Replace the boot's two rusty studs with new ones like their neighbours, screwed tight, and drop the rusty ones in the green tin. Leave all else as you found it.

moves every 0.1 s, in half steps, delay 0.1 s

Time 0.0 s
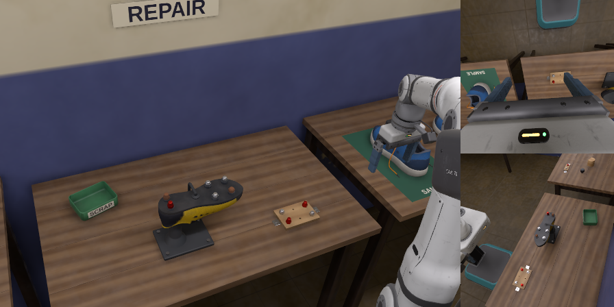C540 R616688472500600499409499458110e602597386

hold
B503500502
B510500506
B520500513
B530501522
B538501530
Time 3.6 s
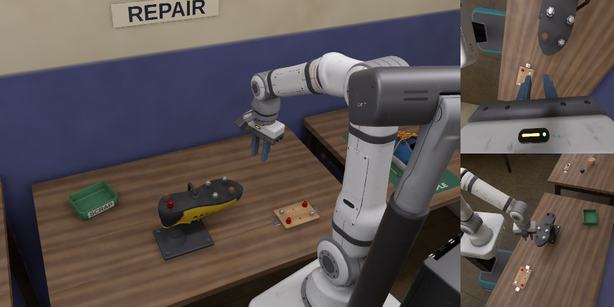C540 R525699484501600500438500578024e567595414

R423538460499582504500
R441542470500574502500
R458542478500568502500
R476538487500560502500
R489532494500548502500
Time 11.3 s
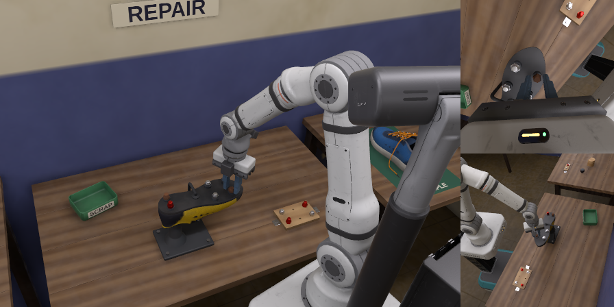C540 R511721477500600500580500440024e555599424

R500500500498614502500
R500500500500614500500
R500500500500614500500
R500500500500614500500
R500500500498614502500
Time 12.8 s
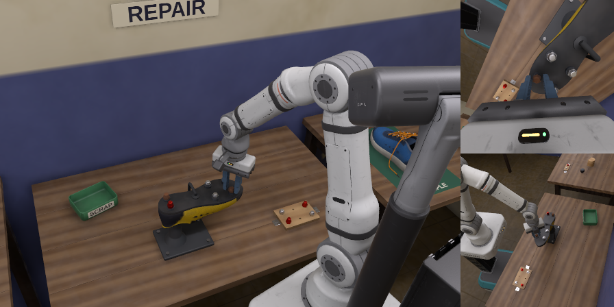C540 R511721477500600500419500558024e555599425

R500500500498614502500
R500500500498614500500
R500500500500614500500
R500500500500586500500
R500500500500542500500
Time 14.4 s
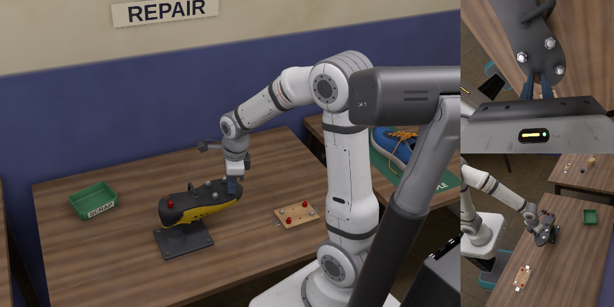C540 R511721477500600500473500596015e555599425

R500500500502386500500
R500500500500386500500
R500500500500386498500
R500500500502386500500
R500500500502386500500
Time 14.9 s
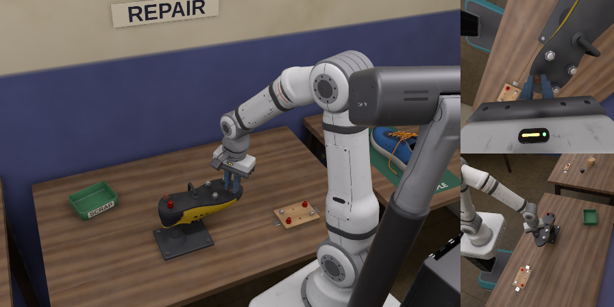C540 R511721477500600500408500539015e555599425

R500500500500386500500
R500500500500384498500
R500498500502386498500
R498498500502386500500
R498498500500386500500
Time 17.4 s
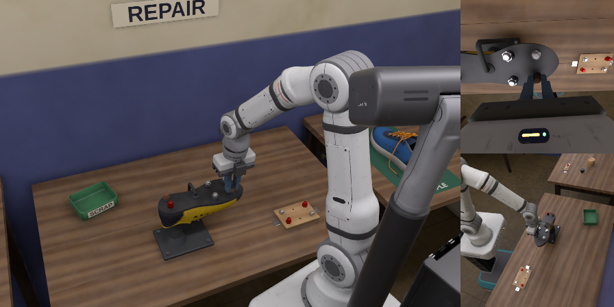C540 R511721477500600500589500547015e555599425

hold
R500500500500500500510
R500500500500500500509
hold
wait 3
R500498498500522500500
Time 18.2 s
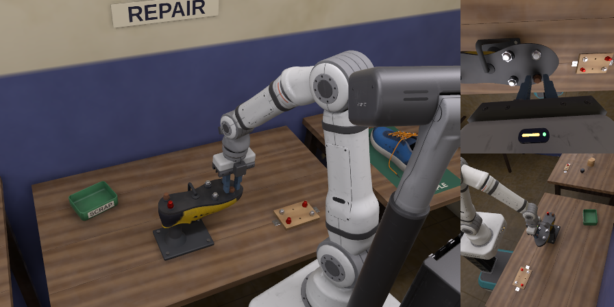C540 R511721477500600500589500546024e555599425

R500498498500564500500
R500498498500598500500
R500498500500612500500
R500498500500614500500
R500500500500614502500
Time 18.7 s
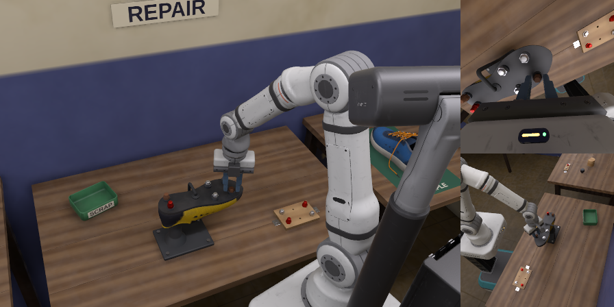C540 R511721477500600500598500480024e555599424

R500500500500614502500
R500500500498614502500
R500500500498614500500
R500500500500614500500
R500500500500614500500
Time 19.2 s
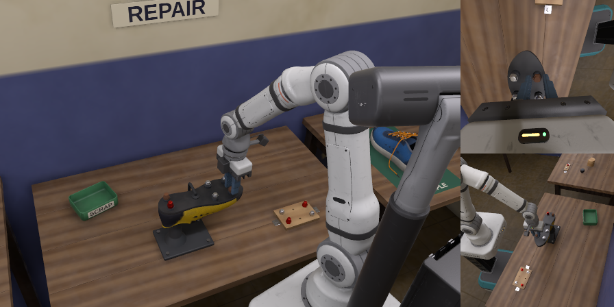C540 R511721477500600500545500411024e555599425

R500500500500614502500
R500500500498614502500
R500500500498614500500
R500500500500614500500
R500500500500614500500
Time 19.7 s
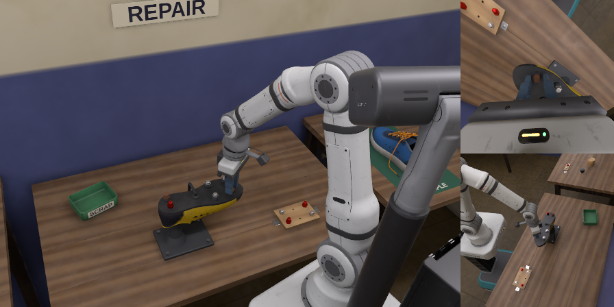C540 R511721477500600500440500420024e555599425

R500500500500614502500
R500500500500614502500
R500500500500614502500
R500500500498614500500
R502500500498614500500
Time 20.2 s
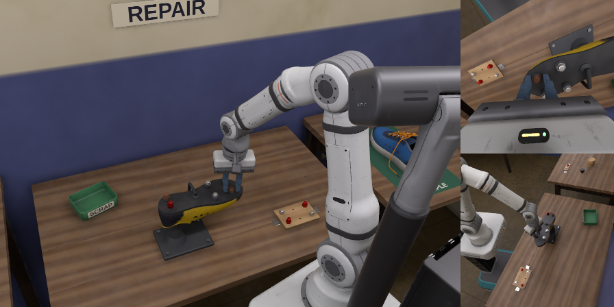C540 R511721477500600500400500508024e555599425

R500500500500614502500
R500500500500614502500
R500500500500614502500
R500500500500614500500
R500500500500614500500
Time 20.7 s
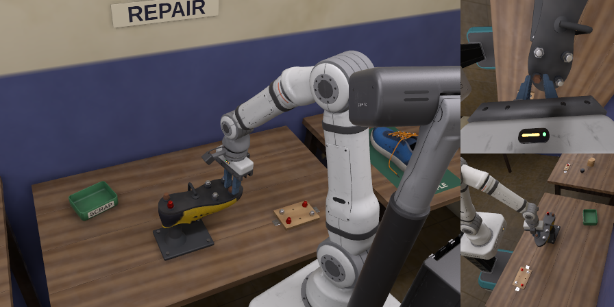C540 R511721477500600500453500589024e555599425

R500500500500594500500
R500500500500552502500
hold
hold
hold
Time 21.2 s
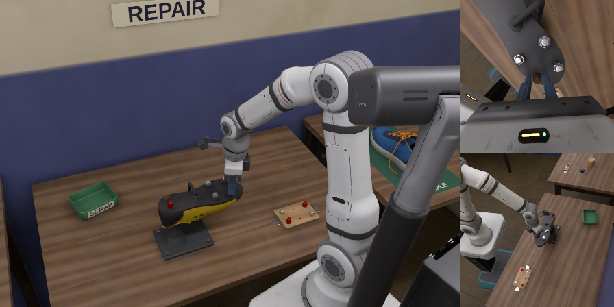C540 R511721477500600500505500600024e555599425

R500500500500500500476
hold
hold
hold
hold
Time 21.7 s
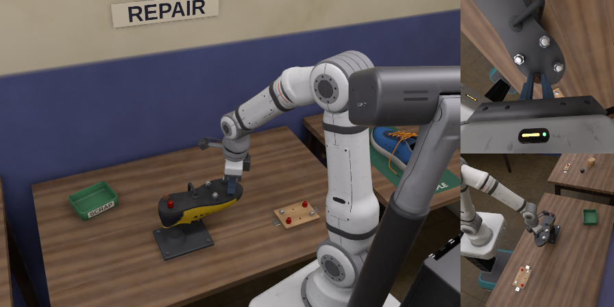C540 R511721477500600500505500600015e555599425

hold
R500500500500480498500
R500500500500438498500
R500498500500402498500
R500498500500388500500
R500498500500386500500
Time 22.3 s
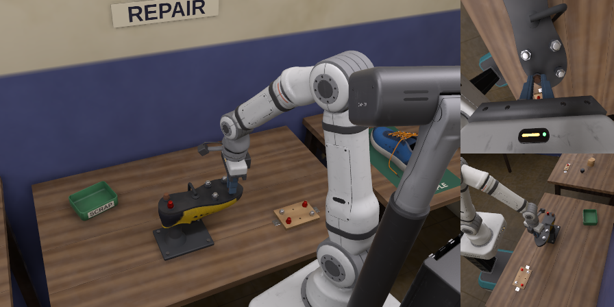C540 R511721477500600500458500591015e555599425

R500498500500386498500
R500498500502386498500
R500498502502386500500
R500498502502386500500
R500498502502386498500
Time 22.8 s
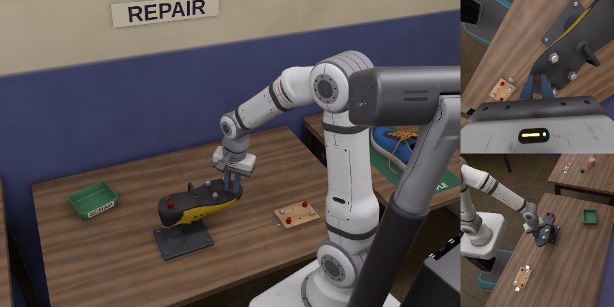C540 R511721477500600499401500514015e555599425

R500498502502386500500
R500498502502386500500
R500498502502386500500
R500498502502384500500
R498498502502384500500
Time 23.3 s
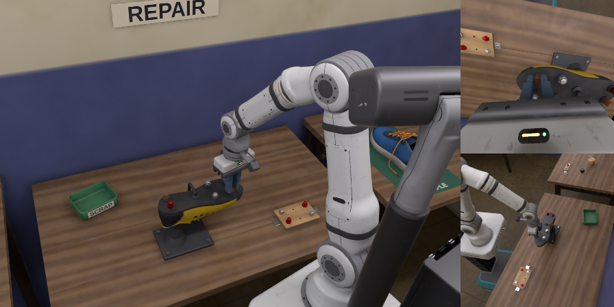C540 R511721477500600499435500424015e555599425

R498498500502386500500
R498498500502386500500
R498496500502386500500
R498496500502386500500
R498496500500386500500
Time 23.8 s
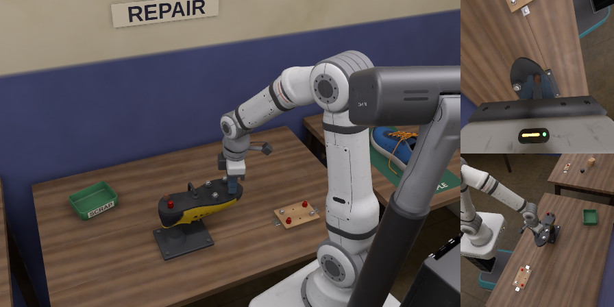C540 R511721477500600500530500405015e555599425

R498496500500386500500
R498496500502386500500
R498496500502386500500
R498496500500386500500
R500496500500386500500
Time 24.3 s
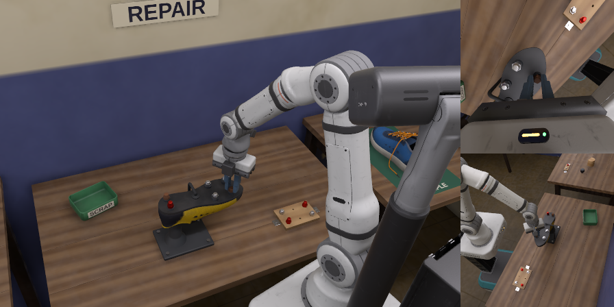C540 R511721477500600500597500475015e555599425

R500496500502386500500
R500496500502406500500
R500496500500448500500
hold
hold
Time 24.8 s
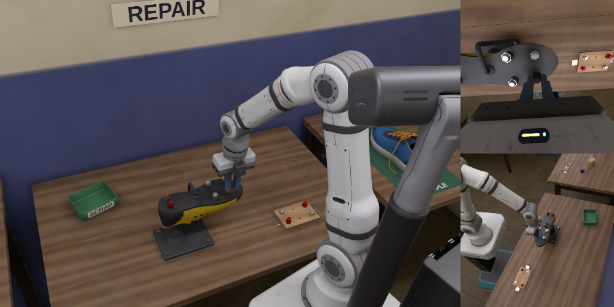C540 R511721477500600499589500546015e555599425

hold
R500496500500500500510
R500496500500500500508
hold
hold
R500500498500520500500
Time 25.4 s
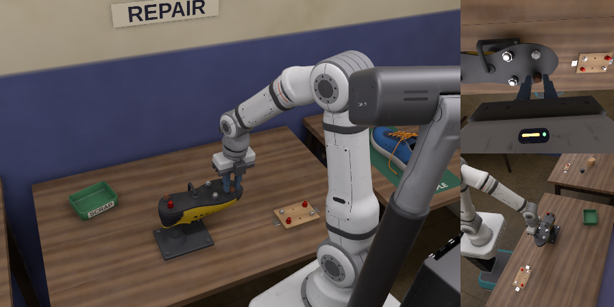C540 R511720477500600500589500546023e555599425

R500500498500562500500
R500500500500596500500
R500500500500612500500
R500500500500614502500
R500500500500614502500
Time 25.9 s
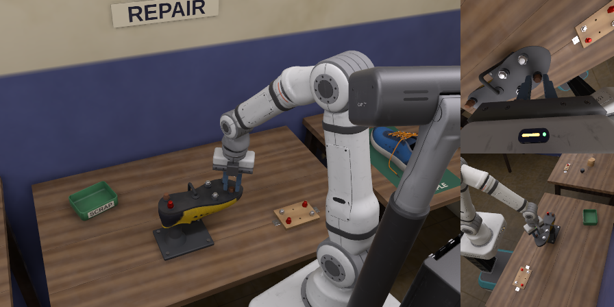C540 R511721477500600500596500470023e555599424

R502500500500614500500
R500500500498614500500
R500500500498614500500
R500500500500614500500
R500500500500614500500
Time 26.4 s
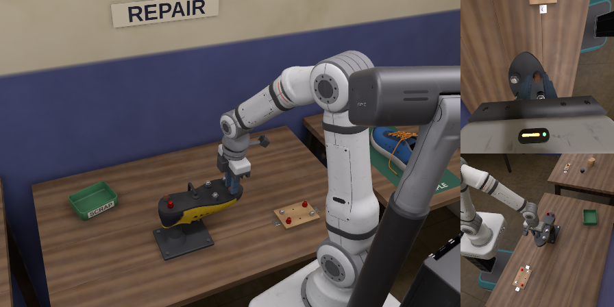C540 R511721477500600500526500403023e555599425

R500500498500614502500
R500500500500614502500
R500500500500614500500
R500500500498614500500
R500500500498614502500
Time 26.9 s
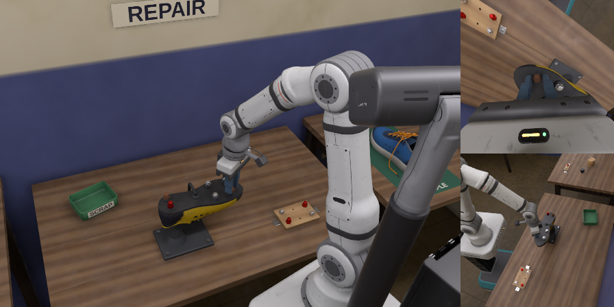C540 R511721477500600500432500426023e555599425

R502500500500614502500
R500500500500614500500
R500500498500614500500
R500500500500614502500
R500500500500614502500
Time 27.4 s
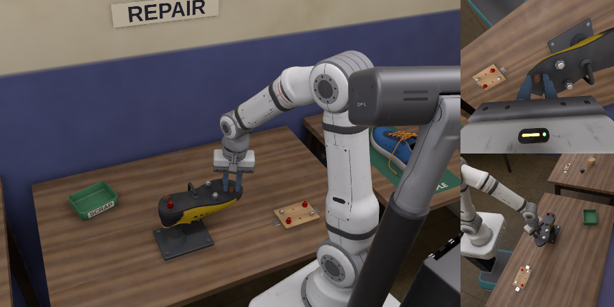C540 R511721477500600500400500508023e555599425

R500500500498614502500
R500500500498614500500
R500500500500614500500
R500500500500614500500
R500500500500614502500
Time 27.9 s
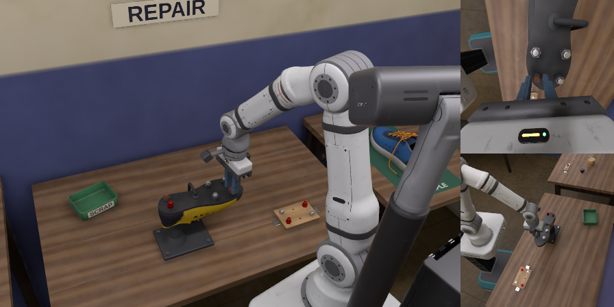C540 R511721477500600500462500593023e555599425

R500500500500594502500
R500500500500552500500
hold
R500500500500502500500
hold
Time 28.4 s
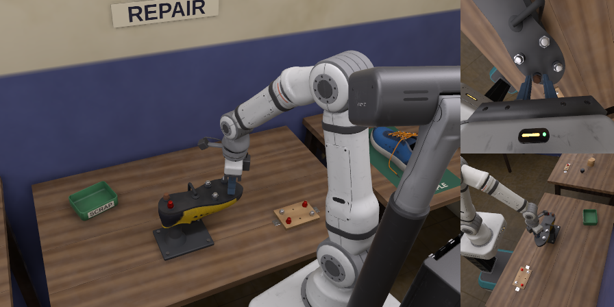C540 R511721477500600500505500600023e555599425

R500498498500500500477
hold
hold
hold
R500500500
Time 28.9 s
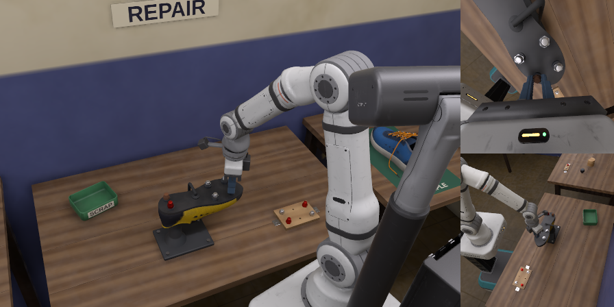C540 R511721477500600500505500600016e555599425

hold
R500500500500480500500
R500500500500438500500
R500500500500402500500
R500500500500388500500
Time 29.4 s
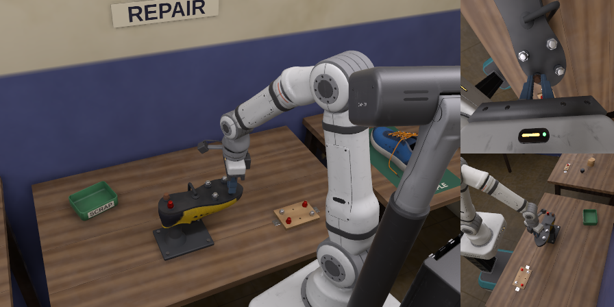C540 R511721477500600500468500595015e555599425

R500500500502386498500
R500500500502386498500
R500498500500386500500
R500498500500386500500
R500498502502386498500
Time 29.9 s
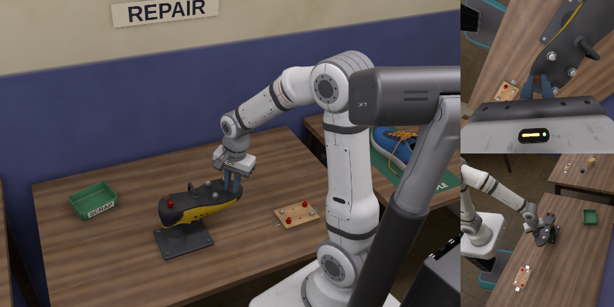C540 R511721477500600499403500524015e555599425

R500498502502386498500
R500498502500386500500
R500498502502386500500
R500498502502386500500
R500498502502386500500
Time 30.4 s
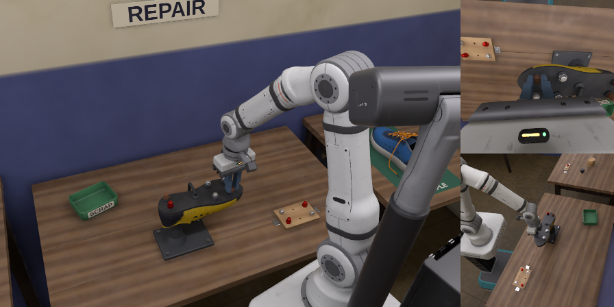C540 R511721477500600500428500430015e555599425

R498498502502386500500
R498498500502386500500
R498498500502384500500
R498498500502386500500
R498498500502386500500
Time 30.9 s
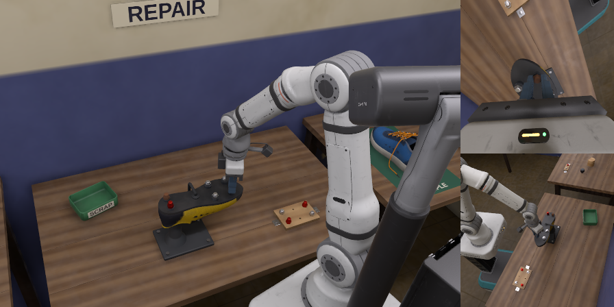C540 R511721477500600500521500402015e555599425

R498498500500386498500
R498498500500386498500
R498496500500386500500
R498496500502386500500
R498496500502386500500
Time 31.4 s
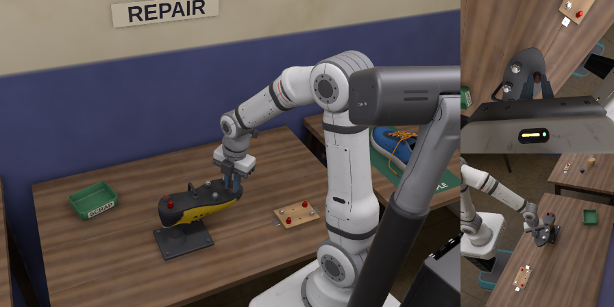C540 R511721477500600500594500465015e555599425

R500496498502386500500
R500496498500386500500
R500496498500406500500
R500496498500448500500
hold
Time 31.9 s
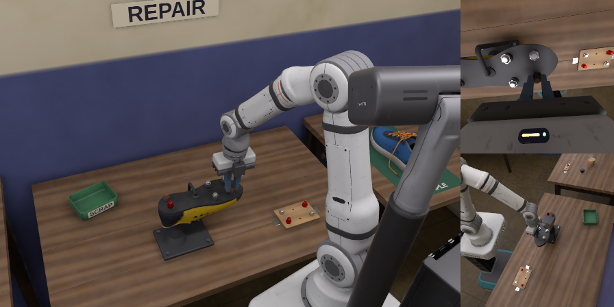C540 R511721477500600499590500544015e555599425

hold
R500500500
hold
hold
hold
R500500500500500500510
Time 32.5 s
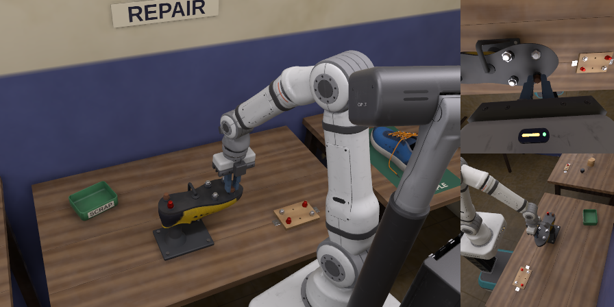C540 R511721477500600500589500546015e555599425

R500500500500500500509
hold
hold
hold
R500498498500530500500
R500496498500574500500
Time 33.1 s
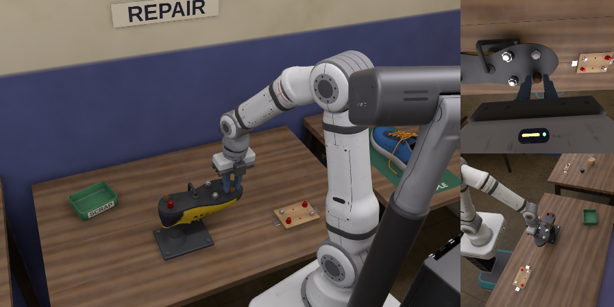C540 R511721477500600500590500544024e555599425

R500496500500606500500
R500500500500614500500
R500500500500614502500
R500500500500614502500
R500500500500614500500
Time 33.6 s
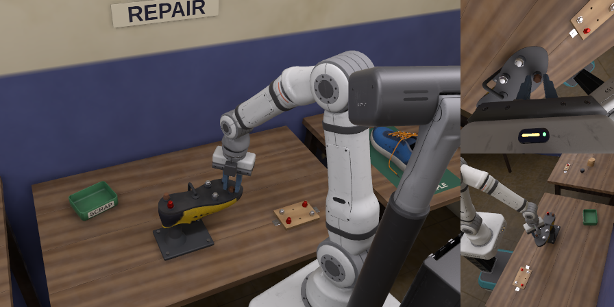C540 R511720477500600500590500455024e556599424

R500500500498614500500
R500500500498614500500
R502500500500614502500
R500500500500614500500
R500500500500614500500
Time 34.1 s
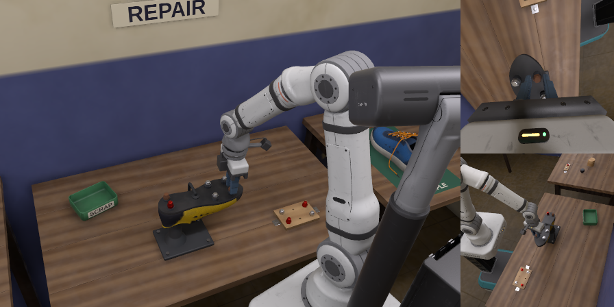C540 R511721477500600500520500402024e555599424

R500500500500614500500
R500500500500614502500
R500500500500614502500
R500500500498614502500
R500500500498614502500
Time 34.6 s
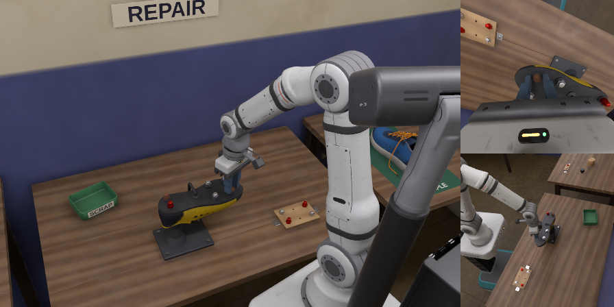C540 R511721477500600500421500438024e555599424

R500500500500614500500
R500500500500614500500
R500500500500614500500
R500500500500614502500
R500500500500614502500
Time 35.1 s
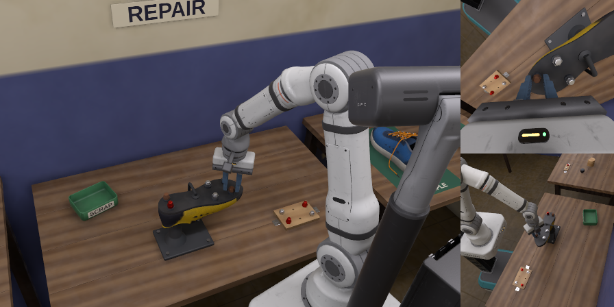C540 R511721477500600500403500524024e555599425

R500500500500614502500
R502500500498614502500
R500500500498614502500
R500500500500612500500
R500500500500582500500
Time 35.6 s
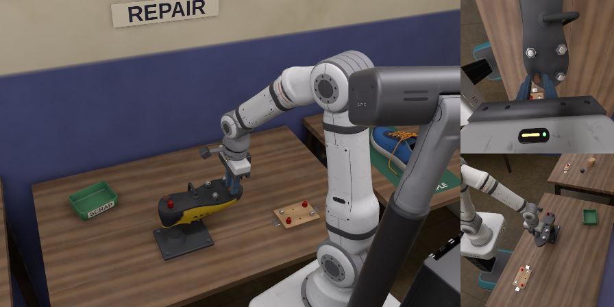C540 R511721477500600500478500598024e555599425

R500500498500540500500
hold
R500498500
R500498500500498500476
hold
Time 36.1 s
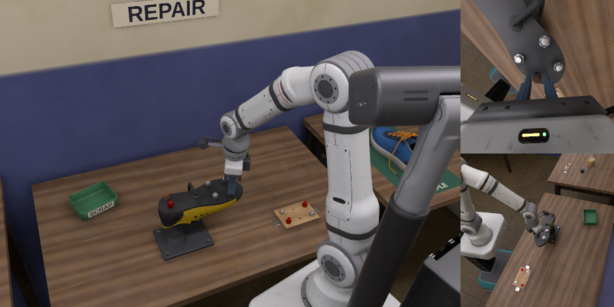C540 R511721477500600500505500600024e555599425

R500500500
hold
hold
R500500500500468500500
R500500500500424500500
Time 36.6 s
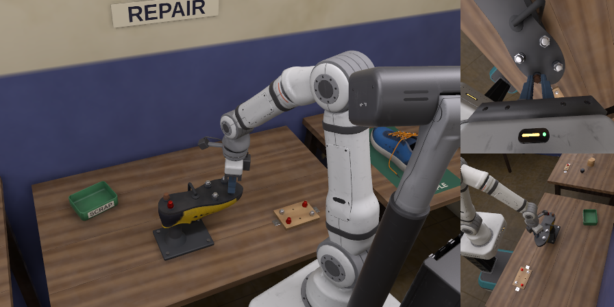C540 R511721477500600500503500600015e555599425

R500500500500394500500
R500498500500386498500
R500498500502384498500
R500498500502384500500
R500498500500384500500
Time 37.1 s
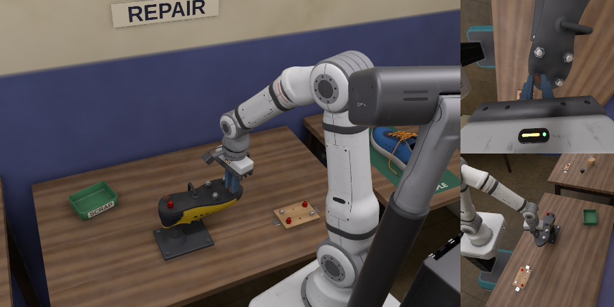C540 R511721477500600500421500562015e555599424

R500498500500384498500
R500498500502382498500
R500496502502384500500
R500496502500384500500
R500496502502384500500
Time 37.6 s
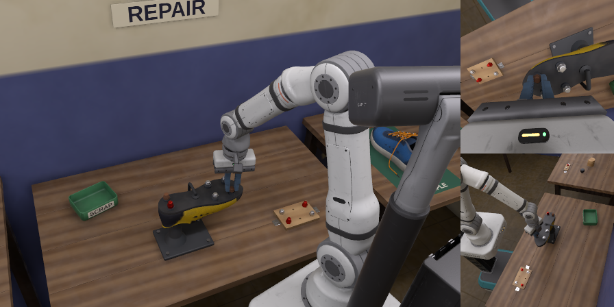C540 R511721477500600499406500465015e555599425

R500496502502384500500
R500496502502384500500
R500496500502384498500
R500496500502384500500
R500494500502384500500
